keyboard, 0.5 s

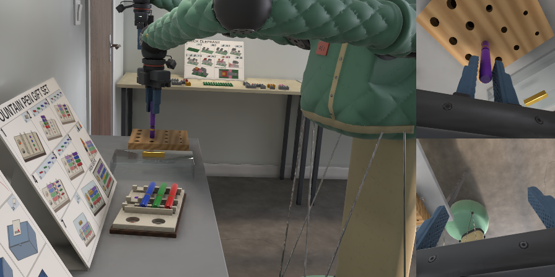R -248 117 1820, 0 100 0, -8 0 100, 110. L -154 280 1411, 0 100 0, 67 0 -74, 21. Camera 422, 1 25 97, 100 -5 0

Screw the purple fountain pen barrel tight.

L> a1 f1 q60
